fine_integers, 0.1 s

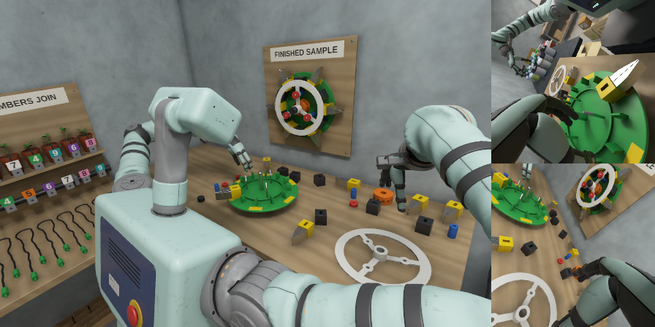R 470 -303 1038, 0 0 -100, 82 57 0, 81, tips 13 -10 103, 18 89 104, 3 90 105. L 504 195 976, 24 -5 -97, 21 98 1, 48, tips 12 -9 104, 20 -70 105, 5 -70 105. Base. Camera -80 -425 1363, 63 66 -41, 68 -73 -11
46963,-30259,103809,14480,27863,48,8060,1272,-1040,10329,1781,8902,10426,342,8965,10527,50430,19471,97597,3120,28795,-303,4846,1227,-878,10419,2018,-6958,10516,494,-7010,10500,0,0,0

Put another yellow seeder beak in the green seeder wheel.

46939,-30258,103814,14479,27867,55,8060,1258,-1031,10331,1785,8895,10429,337,8960,10529,54856,21196,96547,725,28870,3,4890,1240,-843,10420,2016,-6978,10517,491,-7030,10503,11,0,1
